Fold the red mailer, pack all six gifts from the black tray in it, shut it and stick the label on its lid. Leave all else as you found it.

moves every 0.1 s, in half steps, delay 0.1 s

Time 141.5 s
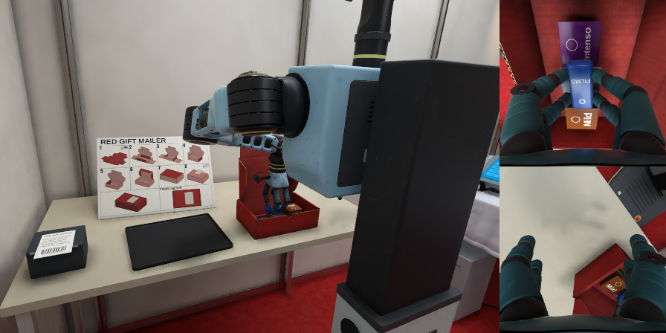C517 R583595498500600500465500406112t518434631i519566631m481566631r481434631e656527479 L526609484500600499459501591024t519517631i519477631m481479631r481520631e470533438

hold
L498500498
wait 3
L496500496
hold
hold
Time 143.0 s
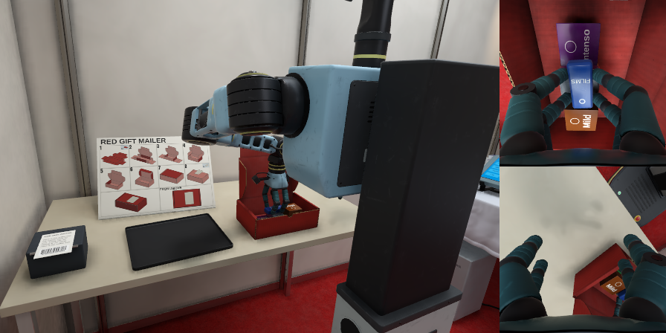C517 R583595498500600500465500406096t518444632i519557632m481556632r481443632e656527479 L526609484500600500459500591027t519518631i519476632m481478632r481521631e469533437

Rt500511500i500490500m500489500r500510500 L482390493t500513499i500490499m500490499r500511499e472442497
Rt500512500i500489500m500488500r500511500 L474368493t500510500i500494500m500493500r500508500
R496496492500496500500t500512500i500488500m500488500r500512500 L468354493i500498500r500505500
R481488463498478506500t500512500i500489500m500488500r500511500 L466348491m500499500
R460482433494456510500t500505500i500489500m500489500r500511500 L464346491
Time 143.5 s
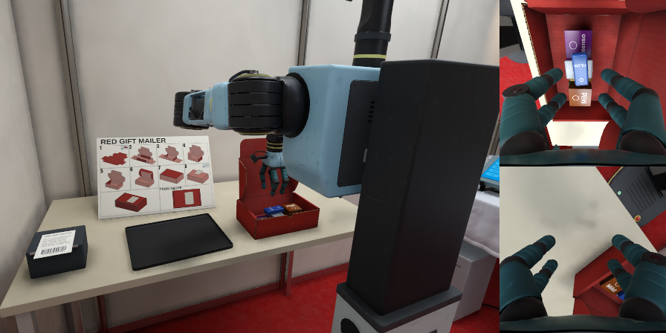C517 R583595498500600500465500406065t518461631i519542631m481541631r481458631e656527479 L522588484500600501458499591046t519530631i519468631m481469631r481530631e463522436

R433490416492440514500t500505500i500495500m500495500r500505500 L464346493
R409504417491432518500t500503500i500495500m500496500r500505500 L462350497
R390520427493430520500i500496499m500496499r500504499e429538544 L458364513
R382530436495430522500t500506499i500490498m500490498r500510498 L451380532
R380534440495430522500t500503499i500496499m500496499r500504499 L444402556
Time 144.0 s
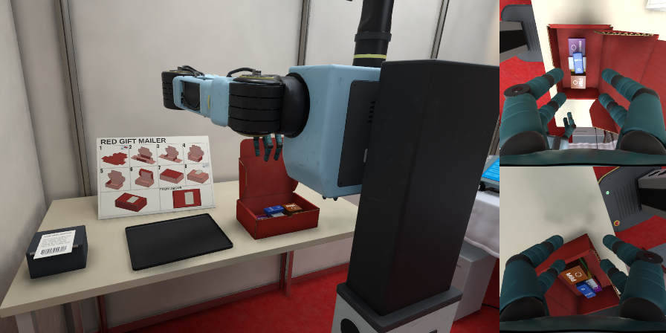C517 R570595484492599494502494400046t518469631i519532631m481531631r481468631e650531483 L515559484500600501458499591046t519531631i519469631m481469631r481531631e458509433

R386536446497434522500t500499500i500501500m500501500r500499500 L440422578
R417526459498452516500t500498501i500503501m500504501r500497501 L439446596
R453514477500472510500 L443466600502500502500
L460482577
hold
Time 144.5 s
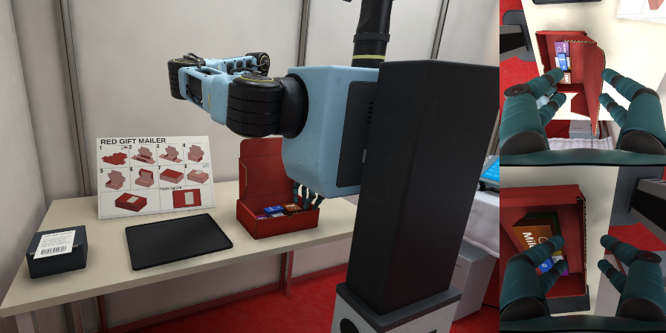C517 R550601475484598487540494409043t518470631i519530631m481529631r481470631e635538489 L504544499501600499459501591046t519531631i519469631m481469631r481531631e463503436

hold
hold
hold
hold
R500514498t500506500i500495500m500495500r500505500 L502510496t500495500i500506500m500505500r500495500
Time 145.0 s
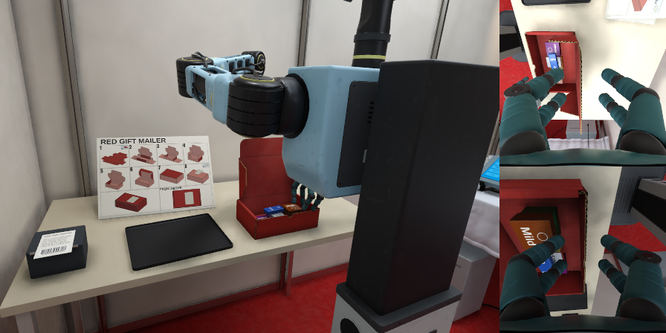C517 R550601475483598487542495409043t518470631i519530631m481530631r481470631e634539489 L501543505500600500459499591046t519531631i519469631m481469631r481531631e466502438

R500530498 L504520492
R500542498t500506500i500495500m500495500r500505500 L504536490t500495500i500506500m500505500
R500546498t500506500i500495500m500495500r500505500 L502546490t500495500i500506500m500506500r500495500
R500546498t500506500i500495500m500495500r500505500 L502554490t500495500i500506500m500506500r500495500
R500544500t500506500i500495500m500495500r500505500 L500556492t500495500i500506500m500506500
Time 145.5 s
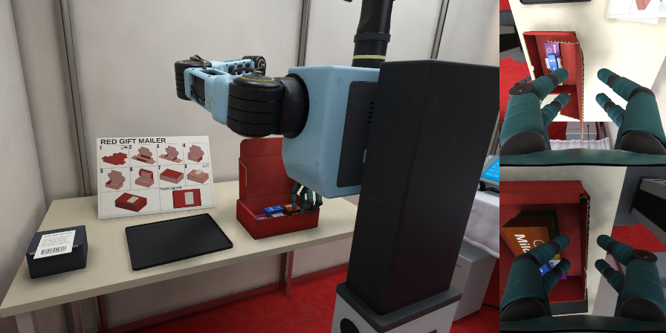C517 R550606475484598486542494409031t518478631i519524631m481524631r481475631e634541488 L502547504499600501459499591033t519525631i519475632m481475631r481526631e465504437

R500532498t500506500i500495500m500495500r500505500 L502544494t500495500i500506500m500506500r500495500
R500518498t500506500i500495500m500495500r500505500 L500530494t500495500i500506500m500506500r500496500
Rt500506500i500495500m500495500r500505500 Lt500495500i500506500m500506500r500495500
Rt500506500i500495500m500495500r500505500 L500506496t500495500i500506500m500506500r500496500
Rt500506500i500495500m500495500r500505500 Lt500495500i500506500m500506500r500496500
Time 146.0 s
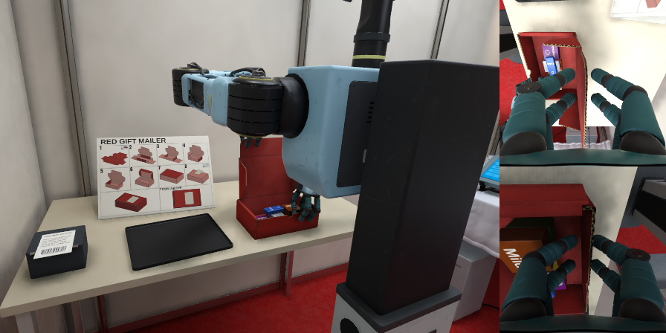C517 R550612475483598487542495409014t518487632i519517631m481517631r481483631e633543487 L502556503499600501459499591017t519517631i519484632m481483631r481519631e463508437

Rt500506500i500495500m500495500r500505500 Lt500495500i500506500m500506500r500496500
Rt500505499i500495500m500495500r500505500 Lt500495500i500506500m500506500r500496500
Ri500495500m500501500r500505500 Lt500495500i500506500m500506500r500496501
Rt500501500i500499500m500501500r500505500 Lt500495500i500505500m500506500r500496501
Rr500505500 L500500496t500499500i500502499r500495500
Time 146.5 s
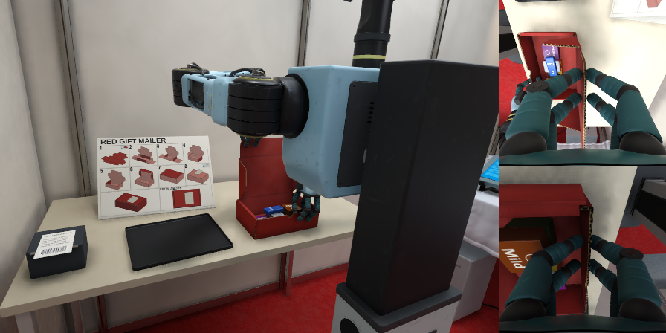C517 R550612475483598487542495409001t518494631i519511631m481513631r481490631e633543487 L502556503499600501459499591001t519510631i519492632m481492631r481513631e463508437

Ri500497499m500498499r500501499 L502500490508500502500t500500499i500501499m500501499r500494499
Rt500510495i500483492m500484493r500513493 L507502482520500509500r500494499
Rt500518489i500471483m500472484r500524484 L511502470535500517500t500492497i500510496m500510496r500492497
Rt500524484i500464475m500466477r500530477 L517506459549500524500t500483493i500524487m500524487r500479489
Ri500466476m500467478r500528479 L520516451557500526500t500476487i500534476m500534476r500468478
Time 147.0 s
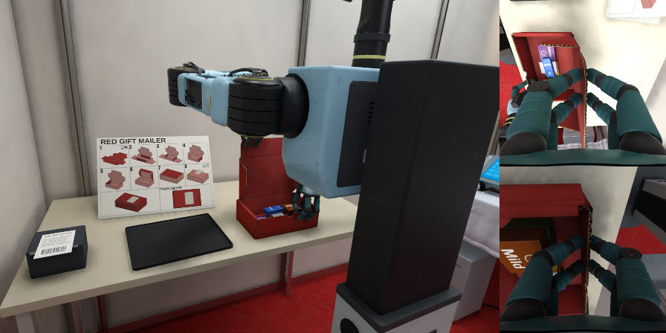C517 R550613475483598487542495409000t518496631i519509631m481510630r481497629e633543487 L503556502495599509459490591000t519509631i519493632m481493631r481509632e460508435

Rr500527480 L524528445561500526500t500475485i500535474m500535474r500466475
Rt500522486m500468479 L524544445559500526500r500466475
L522558449553500524500
L513556464536500515500
L507546482
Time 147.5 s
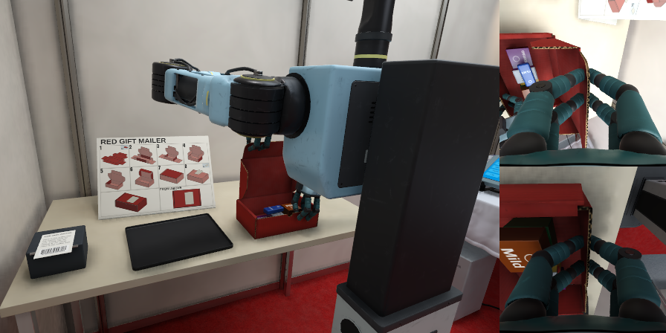C517 R550612475483598487542495409000t518496630i519509630m481510630r481497628e633543487 L507558492477585548465447577000t519509631i519496630m481497630r481509631e453507428

hold
L498514498500500500500t500477487i500535473m500536473r500468478
hold
Li500536472m500537471
Rt500517490i500473484m500475486r500521487 L498510498t500483491i500529481m500530480r500475485
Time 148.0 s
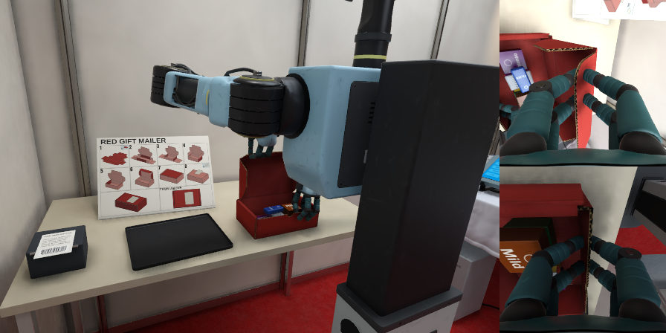C517 R550612475483598487542495409000t518496630i519509630m481510630r481497628e633543487 L508563490474579556467439572000t519507629i519494632m481494632r481507629e453509428

Rt500506497i500490496m500491496r500508496 L502514492t500494498i500511495m500511495r500491496
Rt500499500i500501500m500501500r500499500 L504520486t500501500i500499500m500499500r500501500
Rt500497500i500503500m500503500r500497500 L504526484496500498500t500503500i500497500m500497500r500503500
Rt500495500i500505500m500504500r500495500 L504528484494500498500t500505500i500496499m500496499r500504500e502504502
R500498500t500481500i500517499m500517500r500480501 L504530486494500496500t500516501i500483498m500483498r500515501
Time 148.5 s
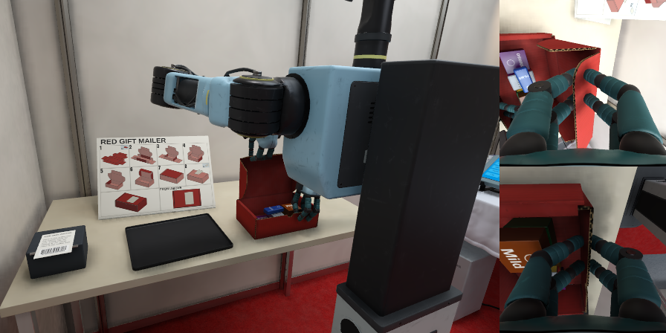C517 R550612475483598487542495409001t518494631i519511631m481513631r481495629e633543487 L508565489475579555467439572002t519509630i519491633m481491633r481509630e453510428

Rt500475500i500522499m500523500r500476502 L504528488492500496500t500517501i500482498m500482498r500517501
Rt500481500i500515500m500516500r500480502 L502526490492500496500t500516501i500488499m500487499r500517501
R498494498m500506500r500488501 L502524492490500496500t500511501i500497500m500497500r500511500
R500470498 L502524492490500496500t500503500i500504499m500504499r500500499
R500442500 L500522494490500496500t500492499i500509498m500510498r500488498
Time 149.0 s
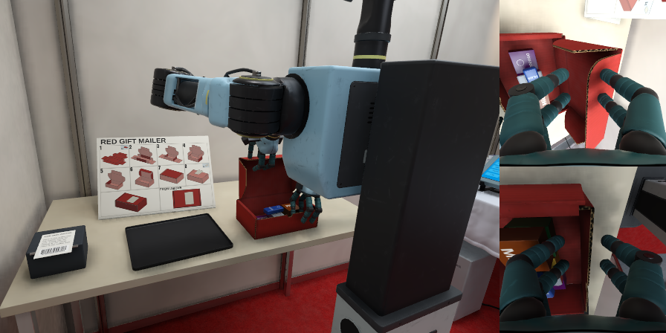C517 R550612475483598487542495409044t518470631i519530631m481532631r481472631e633543487 L509569487476582552466443575039t519530631i519475631m481475631r481530631e453511429

R500412506502500498500 L500518494t500490499r500486498
R500390516504500496500e497452520 Lt500491499
R499372530506500490500 Lt500494500i500505499m500505499r500490499
R499358546510500486500 Lt500494499i500506498m500505498r500491498
R498352556513500482500 L498504500t500493499i500506498m500506498r500490498
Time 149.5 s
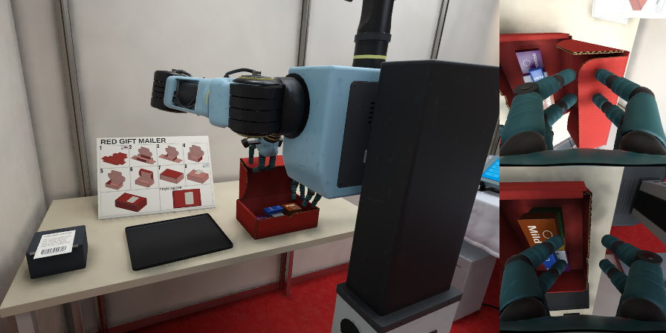C517 R550596477485598489542496409045t518469631i519531631m481531631r481469631e634536490 L510572486478584549465446577022t519522630i519484629m481485629r481520629e453512429

R496350562515500480500 Li500505499m500506499
R490358566513500480500 Lt500497499i500501500m500502500r500498500
R480374569509498480500 Lt500497500i500501501m500502500r500499501
R460408577497498480500 Lt500497500i500501501
R437444584481498479500e399452519 Lt500501501i500495501m500495501r500503501
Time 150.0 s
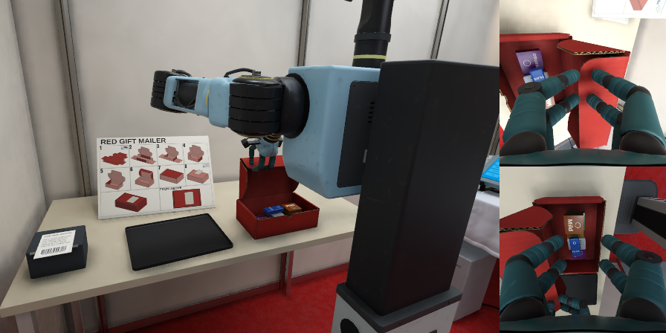C517 R549568490496600497541499409045t518469631i519531631m481531631r481469631e626524495 L510572486478584549465446577013t519518629i519489628m481489628r481513628e453512429

R417474591471500481500e376458512 Lt500502501i500493502m500493502r500505502
R409494591467500483500e360452504 Lt500503501i500493502m500493502r500506502
R430502568476500489500e390466497 Li500495501m500495501
Lt500501500i500496501m500496501r500504501
hold
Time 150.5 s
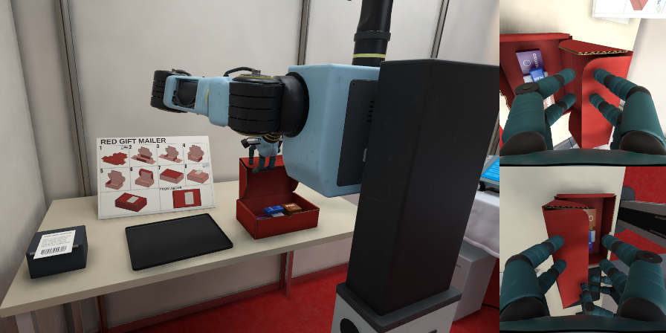C517 R535561507510597479541477412045t518469631i519531631m481531631r481469631e603515498 L510572486478584549465446577022t519521631i519482630m481483630r481517630e453512429

Li500498500r500503500
Lm500498500
Li500499500
Lt500500501i500499500
R496518510 Lt500500501
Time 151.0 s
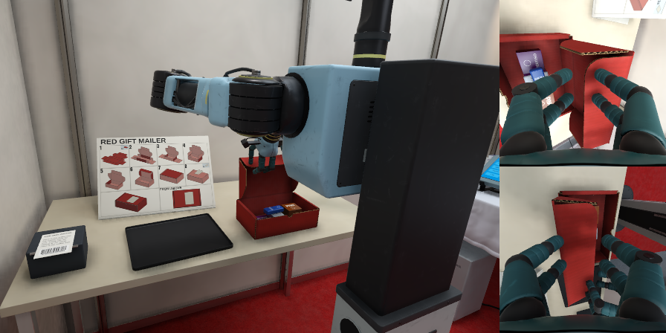C517 R533561508510597478541476412045t518469631i519531631m481531631r481469631e600514497 L510572486478584549465446577026t519522631i519480631m481479631r481521630e453512429

R491540522 Lt500501500i500498500m500499500r500501500
R489554524 Lm500498501r500502501
R494552516
R498538506 L504488486i500499500
R500522500 L513470468498500500500
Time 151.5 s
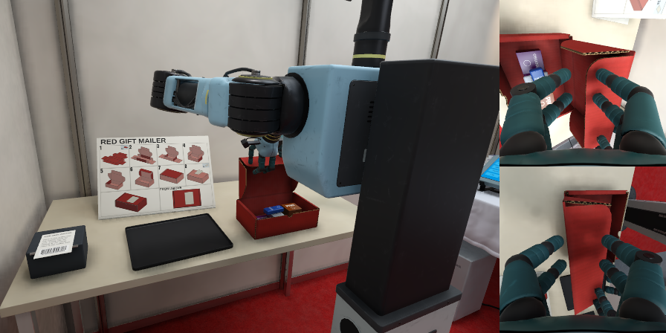C517 R531568512510597478540476412045t518469631i519531631m481531631r481469631e598517497 L510572486478584549465446577030t519524631i519478631m481477631r481522631e453512429

L498458448490500496500
L470456437478500491500
L430466430462500485500
L398478429451500478500
R504508486i500499500 L380500428453500479500
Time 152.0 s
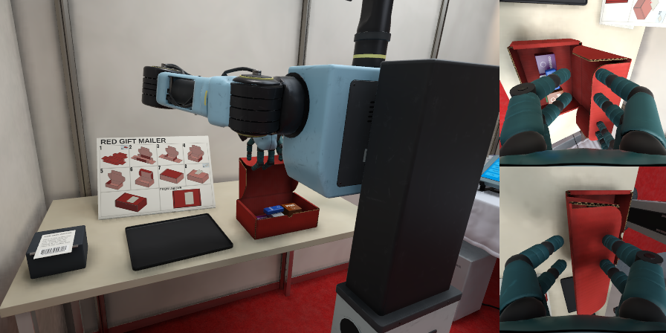C517 R531571512510597478540476412046t518469631i519532631m481532631r481469631e597518497 L507566476481589541463455581030t519523631i519477631m481477632r481523631e448509422

R513516468 L374524432461498483500
R522522451500500500500 L376552434474498489500
R528528441m500499500 L378574436484498494500
R530532435506500502500i500498500 L382590436496500500500
R532538433516500506500m500499500 L388596436508500504500
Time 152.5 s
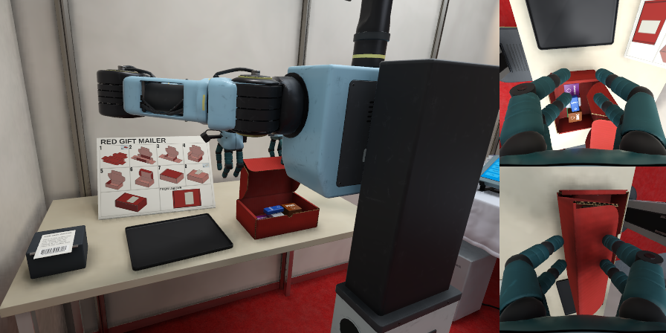C517 R534573506510597478541476412046t518469631i519532631m481532631r481469631e602520497 L483572463492598518459480589030t519523631i519477631m481477632r481523631e436513397

R532542433524500511500 L392598435516500508500
R532544435532500515500 L392594435522500511500
R532548437537500517500 L388582432526500513500
R530550443543500519500m500498500 L380566434528500515500
R528554447547500521500 L370544434531500517500
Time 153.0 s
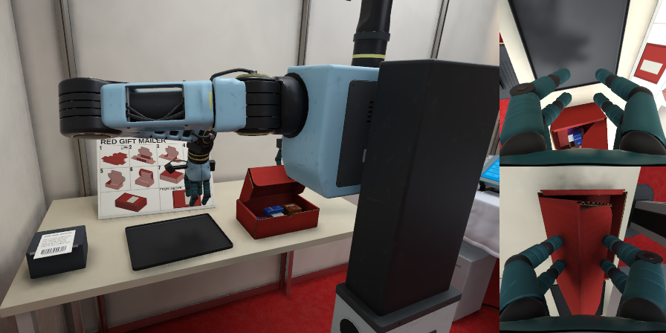C517 R539581494503600495542494409047t518469631i519532631m481532631r481468631e614522497 L460591451489595528460470587030t519523631i519477631m481477632r481523631e435518369

R526556449551500524500t500501500i500496500m500496500r500503500e528514493 L362526436533500519500e550482371
R523560453553500526500t500505500i500491499m500491499r500508499e524528493 L358510436535500519500
R521562459553500528500i500490498m500490498r500509498 L356502437537498519500
R519564463553498528500t500505499 L362496430533498517500
R517564467551498526500r500508499 L372490420530498515500
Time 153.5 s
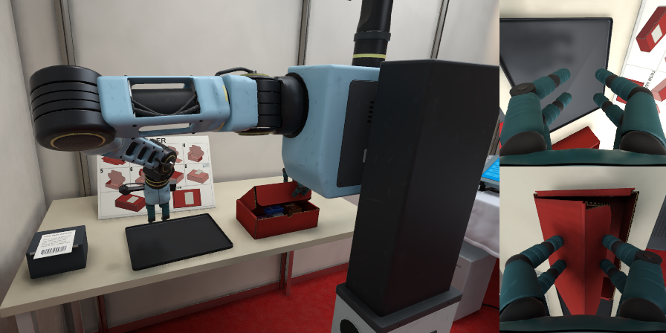C517 R543592486488594531539533414044t518470631i519530631m481531631r481469631e620527496 L433596439479585548465448577030t519523631i519477631m481477632r481523631e444515344

R513546472530500515500i500495499m500495499r500506499 L387482406522498511500
R509522478496500502500t500502500i500498500m500498500r500504500 L401476397516498508500
R506502486474500489500t500501500i500499500m500500501r500503500 L419472401510498506500
R504494494464500485500i500499500m500501500r500502500 L431472412508498506500e522436489
R502492496464500485500t500501500i500499500r500502500 L442474426e531482473
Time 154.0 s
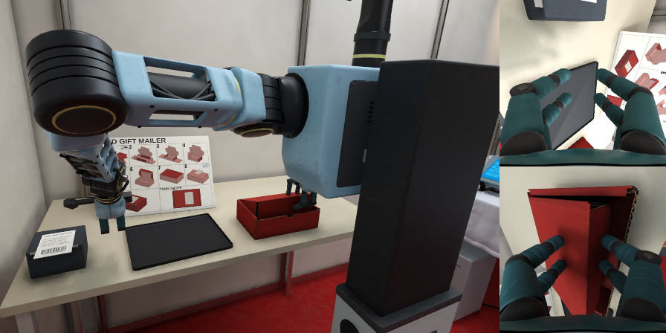C517 R545600481481588544537548420045t518469631i519530631m481530631r481469631e620533495 L411594421474576560468435569030t519523631i519477631m481477632r481523631e453505334

R502492498464500485500t500502500i500497499m500497499r500505499 L444474428504498506500e548528449
R502494498461500483500t500505500i500492499m500492499r500509499 L445472416506498504500
R504496498455500481500i500490499m500491499r500510499 L441472402508498504500
R504502498453500481500t500505499 L435470392508500502500
R502512496459500483500t500506499i500491499m500492499r500509499e488500502 L439472396508500502500
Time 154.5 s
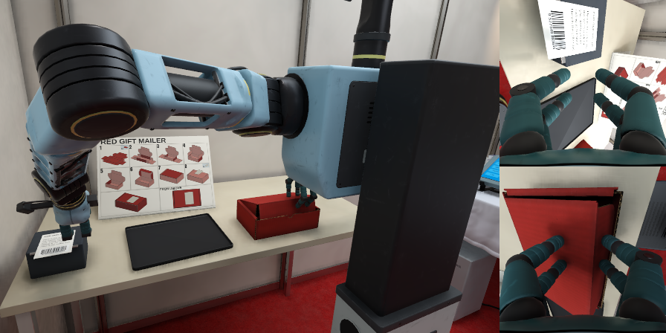C517 R546599480492598519541521411042t518471631i519529631m481529631r481470631e621530495 L399589405470573561469432566030t519523631i519477631m481477632r481523631e462508325

R504530494470500487500i500494499e486508500 L456480425
R504542492i500497499m500497500r500506499e488510500
R504538494t500493501i500509501m500509501r500494501e492514498
R504526496i500510501m500509501r500491501
Ri500508501r500490501 L502496498
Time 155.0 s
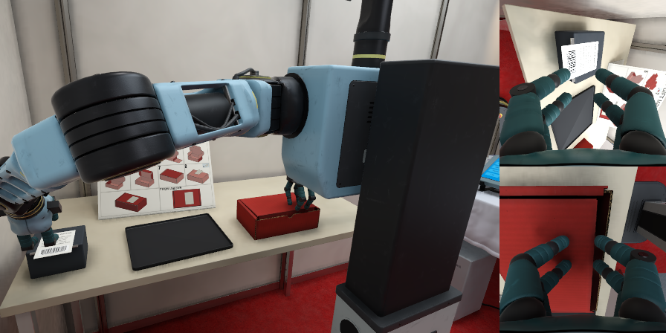C517 R546604479500600500541500409032t518475630i519523630m481523630r481476630e619531495 L390585391469571564469429564030t519523631i519477631m481477632r481523631e468516321

R504502498r500491500
R504482496i500505501m500506501
R504464496i500506501r500495500
R504462498m500505500r500500501
Ri500501500m500501500r500503500
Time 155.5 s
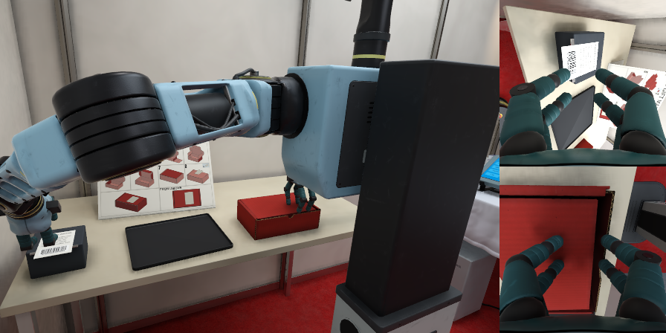C517 R546603479500600500542500409046t518469631i519531631m481531631r481465631e619531495 L390585391469571564469429564030t519523631i519477631m481477632r481523631e469516321

Ri500499500m500499500r500504500
hold
hold
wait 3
R504498500 L506498500
hold
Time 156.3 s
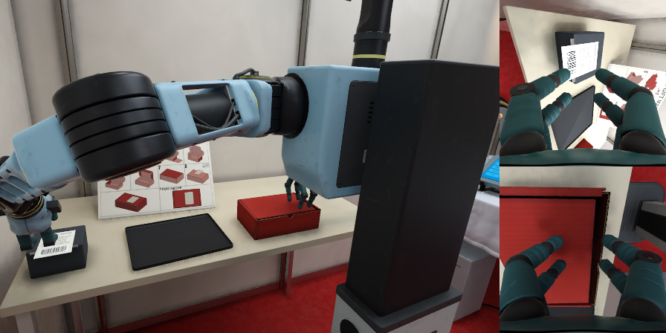C517 R546600479500600500542500409046t518469631i519531631m481531631r481468631e619530496 L390585391469571564469429564030t519523631i519477631m481477632r481523631e469516321

hold
hold
hold
R505494524t500505500i500495500m500495500r500505500 L504518490518500509500
R508490550 L509538480535500517500
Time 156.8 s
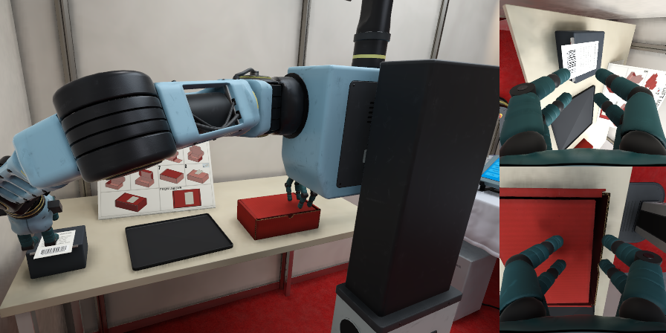C517 R547600479500600500542500409046t518469631i519531631m481531631r481468631e620530496 L391585391469571564469429564030t519523631i519477631m481477632r481523631e469516321

R510484572t500505500i500494500m500495500r500505500 L513558476549498524500
R512482580500502502500t500505500i500494500m500495500r500505500 L519566479555498526500e578660514
R511482582t500505500i500494500m500495500r500505500 L518570485557500528500e553632530
R511484584t500505500i500494500m500495500r500505500 L514570490555500528500e525602539
R511484584502502500500t500505500i500494500m500495500r500505500 L504566502551498528500e500590550
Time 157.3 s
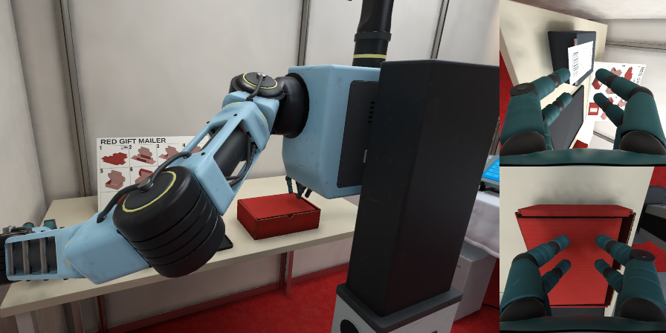C517 R548597493500600499541500409029t518477631i519523631m481523631r481476631e623527495 L393596387461540583482409536030t519523631i519477631m481477632r481523631e481541321

R512484580t500505500i500494500m500495500r500505500 L491560518545496525500e482584563
R508488556t500505500i500494500m500495500r500505500 L481550537537496521500e468574571
R507492532t500505500i500494500m500495500r500505500 L474538553527498517500
R504496512t500505500i500494500m500495500r500505500 L472526559518498511500
Rt500505500i500495500m500495500r500505500 L474514555
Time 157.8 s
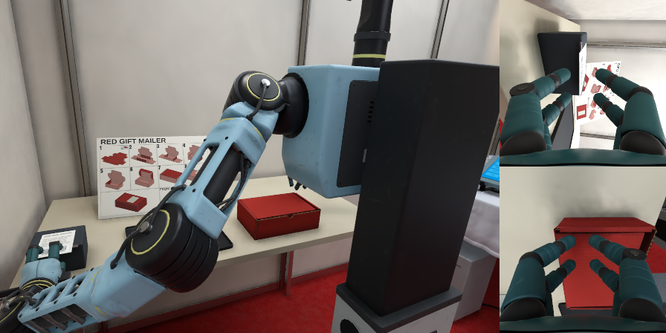C517 R549594505500600500540500408013t518485631i519514631m481516631r481483631e624525496 L390606393456509589496400508030t519523631i519477631m481477632r481523631e478557333

Rt500504500m500495500r500505500 L483504537
Rt500501500m500498500r500503500 L493500520
Rt500505498i500492496m500492497r500508497
Rt500501500i500499500m500498500r500502500 L502498502
Rt500504499i500494498m500494498r500506498
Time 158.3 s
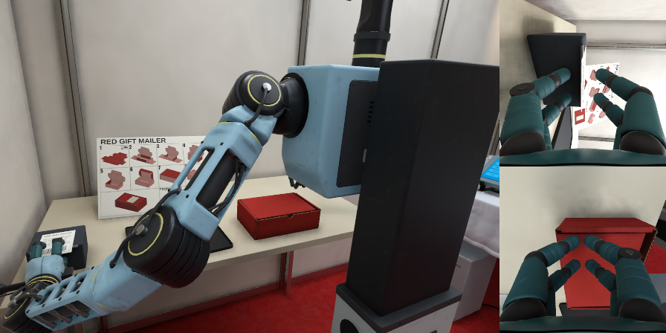C517 R550594506500600500540500408000t518491630i519507630m481509630r481490630e624525496 L387608400455506589497400506030t519523631i519477631m481477632r481523631e474561339

Rt500507497i500490495m500490495r500510495
Rt500499501i500503501m500502501r500499501 Lt500496500i500504500m500506499r500495500
hold
Lt500496501m500506500r500495500
Lt500496500i500504500m500505500r500495500
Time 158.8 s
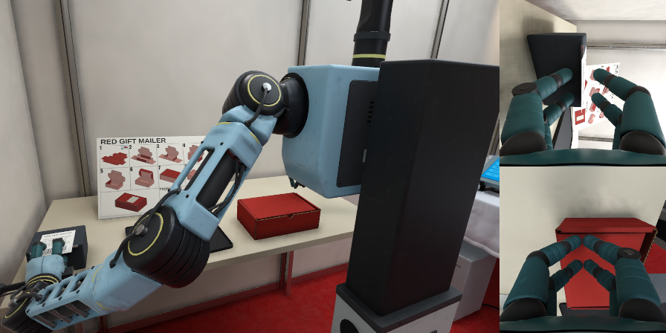C517 R549594506500600500540500408001t518491631i519508631m481509630r481491630e624525496 L387608400455507589497400506023t519520631i519480631m481481631r481519631e474561339

Lt500495500i500504500m500505500r500495500
Lt500494500m500505500r500495500
Lt500495500i500504500m500505500r500495500
Lt500495500i500504500m500505500r500495500
Lt500495500i500504500m500505500r500495500
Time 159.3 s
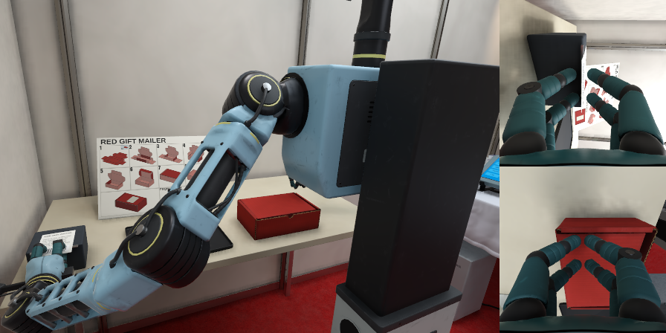C517 R549594505500600500540500408003t518490631i519510631m481510631r481491631e624525496 L387608400455507589497400506011t519512631i519485631m481488631r481513631e474561339

Lt500495500i500504500m500505500r500495500
Lt500495500i500504500m500505500r500495500
Lt500495500i500504501m500504500r500495500
Lt500497500i500504501m500501500r500499500
Lt500500499i500504500
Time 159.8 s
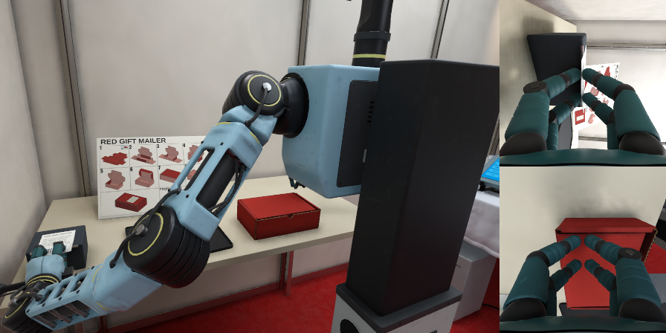C517 R549594505500600500540500408003t518490631i519510631m481510631r481491631e624525496 L387607400455507589497400506000t519506632i519491631m481493632r481507632e474561339

Lt500497499i500503499m500505498r500496498
Lt500493497i500508496m500511495r500489495
Lt500488495i500513493m500516492r500483492
Lt500488494i500515492m500518491r500482491
hold
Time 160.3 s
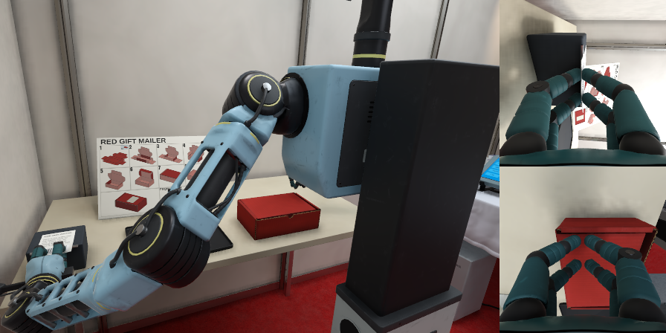C517 R549594506500600500540500408003t518490631i519510631m481510631r481491631e624525496 L387607400455507589497400506000t519505631i519493631m481494631r481505631e474561339

Lr500484492
L502498496
L508496486498500498500
L513492476496500498500
L517476469492500496500
L519454467486500494500
